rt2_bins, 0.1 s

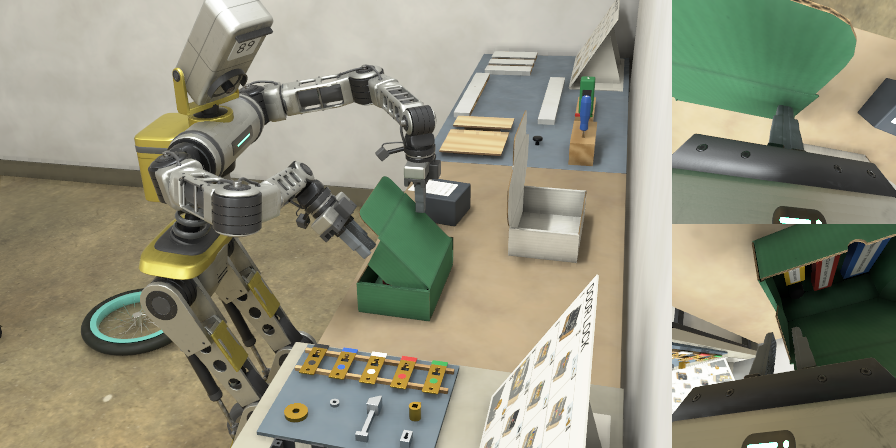R 430 -142 157, 71 -3 -71, 8 100 4, 24. L 509 53 166, 0 0 -100, 4 100 0, 0. Base. Camera 833 -1592 989, -27 85 -46, 96 28 -6

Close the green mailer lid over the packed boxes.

0 126 122 130 127 130 128 193 128 128 128 128 128 128 255 128 128 128
